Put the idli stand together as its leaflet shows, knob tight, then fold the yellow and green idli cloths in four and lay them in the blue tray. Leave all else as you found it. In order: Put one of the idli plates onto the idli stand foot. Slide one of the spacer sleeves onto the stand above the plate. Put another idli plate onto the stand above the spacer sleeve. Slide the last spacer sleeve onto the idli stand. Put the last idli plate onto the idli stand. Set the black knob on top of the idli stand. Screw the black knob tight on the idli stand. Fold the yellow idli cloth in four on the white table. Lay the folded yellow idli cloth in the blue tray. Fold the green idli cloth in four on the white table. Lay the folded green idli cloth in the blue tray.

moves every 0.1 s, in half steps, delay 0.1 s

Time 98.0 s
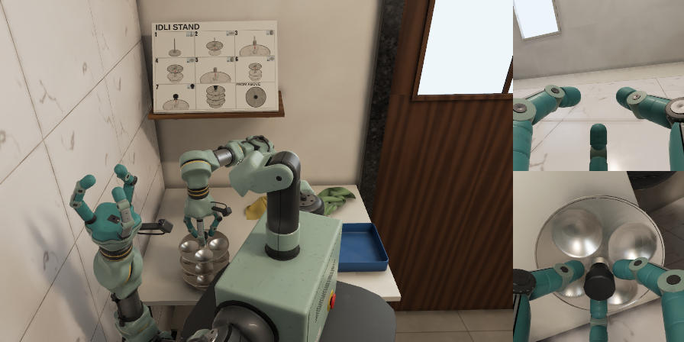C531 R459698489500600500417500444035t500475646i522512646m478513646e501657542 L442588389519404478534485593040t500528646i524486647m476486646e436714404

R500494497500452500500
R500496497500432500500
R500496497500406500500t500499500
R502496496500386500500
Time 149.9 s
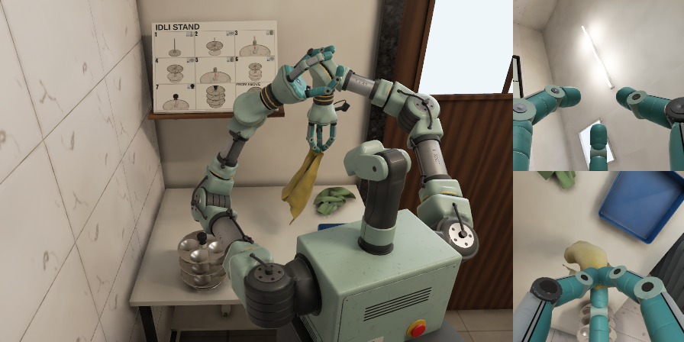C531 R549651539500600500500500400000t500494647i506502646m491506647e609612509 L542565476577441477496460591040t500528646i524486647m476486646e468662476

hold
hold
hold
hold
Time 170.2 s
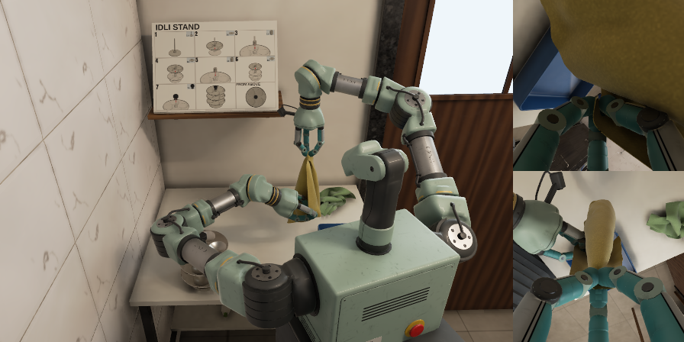C531 R539652533500600501585500553000t500494647i506502646m490506647e603607506 L543701519579557522504459591000t500509648i505496649m495496648e444673459

hold
hold
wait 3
R499502496500502503500 L478492494499500506500
R496508495501504504500 L453486491497498512500
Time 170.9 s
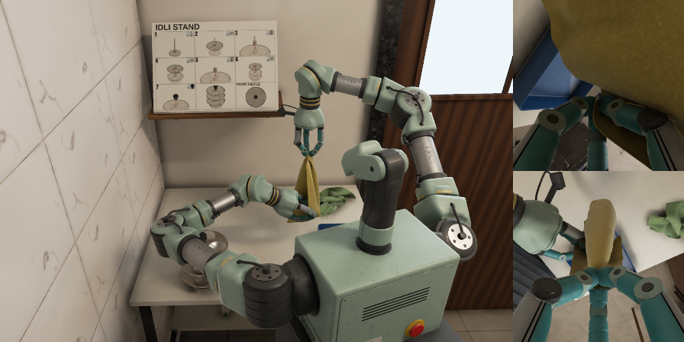C531 R539652533500600501585500553000t500494647i506502646m490506647e603607506 L542701518579558522504459591000t500509648i505496649m495496648e444673458

R491516494500508507500 L419478486496498521500
R485520494500510510500 L398474482495498526500e455428464
R482526493500512513500 L384470480494498532500
R481530492498514514500 L380466481496498534500
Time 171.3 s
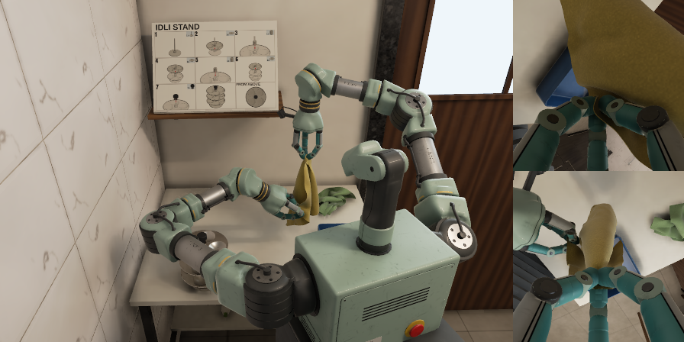C531 R537654532496600501587503549000t500494647i506502646m490506647e604609507 L530698517572566522508461592000t500509648i505496649m495496648e439666455

R481532492498516514500 L379458484494498535500
R480534493498516517500 L383454486494498535500
R480534493498516517500 L387446491492498536500
R480534493498516517500 L391440495494498538500
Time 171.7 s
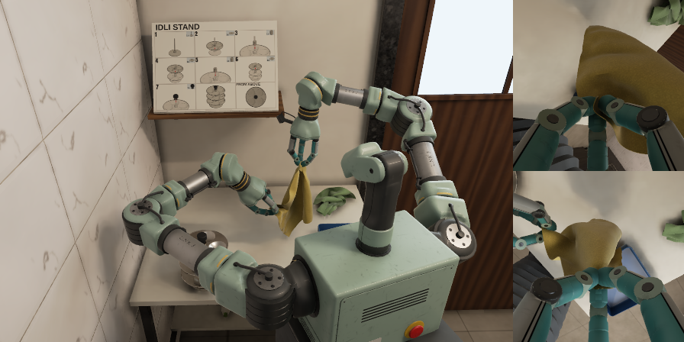C531 R533660531488599501590511541000t500494647i506502646m490506647e606615510 L509692514557579521513466593000t500509648i505496649m495496648e433653447

R480532493499514516500 L396428499494498538500
R480532493499514516500e508548524 L400422504494498538500
R482530493500512513500 L405418505494498538500
R485524494499512511500 L412418507494498538500
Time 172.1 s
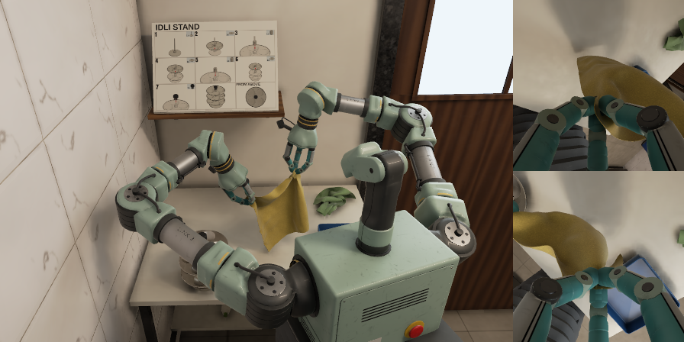C531 R528667530478598501592520533000t500494647i506502646m490506647e609623515 L489680514537591518519474595000t500509648i505496649m495496648e433635443

R491518494499510508500 L426430506494498532500
R494512495 L444444505495498524500
L468464502497498515500
R499502498500502503500
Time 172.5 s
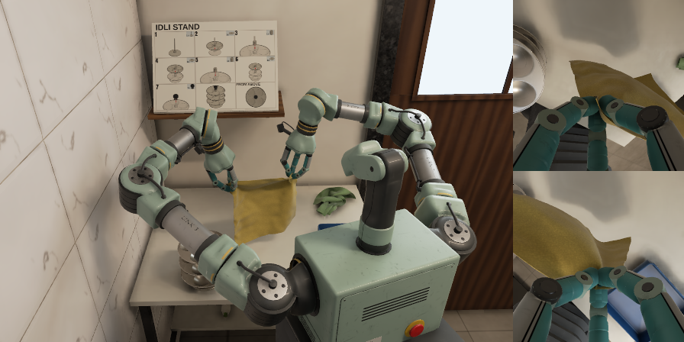C531 R527669530475597502593524529000t500494647i506502646m490506647e610626516 L478671515523596515521479595000t500509648i505496649m495496648e436626442

hold
L502498499501500502500
hold
hold
